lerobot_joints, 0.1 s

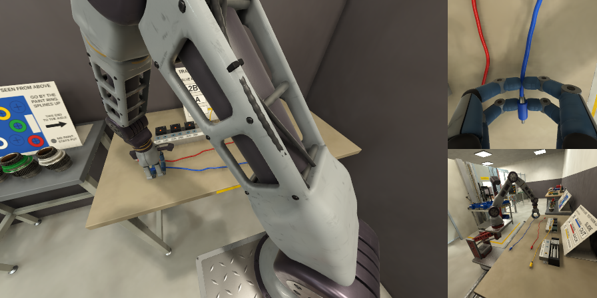R joints -38 34 110 -7 35 -135, 706 308 35, 5 -4 -100, -100 4 -6, 0, tips 18 -8 128, 18 7 129, -18 12 127, -18 -12 128. Torso joints 420. Base. Head -17 46. Camera 284 166 532, 67 -21 -72, -30 -95 0
{"j1.pos": -37.5, "j2.pos": 34.2, "j3.pos": 110.1, "j4.pos": -6.7, "j5.pos": 35.0, "j6.pos": -134.7, "grip.pos": 0, "thumb_x.pos": 18.1, "thumb_y.pos": -7.8, "thumb_z.pos": 128.5, "index_x.pos": 18.4, "index_y.pos": 7.4, "index_z.pos": 128.5, "middle_x.pos": -18.4, "middle_y.pos": 11.9, "middle_z.pos": 127.2, "ring_x.pos": -18.4, "ring_y.pos": -12.4, "ring_z.pos": 128.1, "t1.pos": 419.9, "forward.pos": 0.0, "left.pos": 0.0, "turn_left.pos": 0.0, "pan.pos": -17.3, "tilt.pos": 45.8}

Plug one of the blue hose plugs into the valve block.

{"j1.pos": -39.3, "j2.pos": 32.6, "j3.pos": 108.8, "j4.pos": -16.9, "j5.pos": 38.9, "j6.pos": -131.9, "grip.pos": 0, "thumb_x.pos": 18.3, "thumb_y.pos": 11.9, "thumb_z.pos": 112.7, "index_x.pos": 18.4, "index_y.pos": -23.1, "index_z.pos": 103.3, "middle_x.pos": -18.4, "middle_y.pos": -17.0, "middle_z.pos": 106.2, "ring_x.pos": -18.4, "ring_y.pos": 17.6, "ring_z.pos": 105.4, "t1.pos": 419.9, "forward.pos": 0.0, "left.pos": 0.2, "turn_left.pos": 0.0, "pan.pos": -17.4, "tilt.pos": 45.8}
